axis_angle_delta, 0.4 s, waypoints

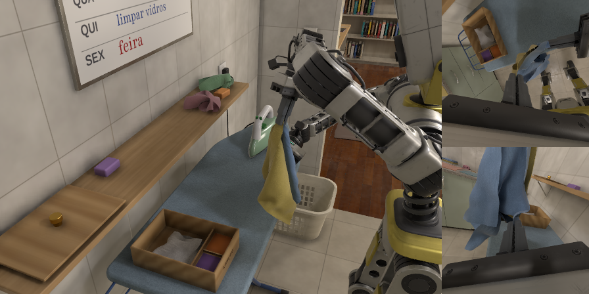R 408 -24 1028, 25 96 -9, 85 -17 51, 2. L 382 51 1221, 22 27 -94, -60 -72 -35, 2. Base. Camera 236 941 1653, 30 -81 -50, -94 -33 -2

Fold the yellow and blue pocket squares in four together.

right position: -0.9 -2.2 0.9; rotation: -0.77 0.63 -0.02 11.2; gripper: 0.3
left position: -0.4 0.4 -0.9; rotation: -0.19 -0.03 -0.98 8.2; gripper: 0.3
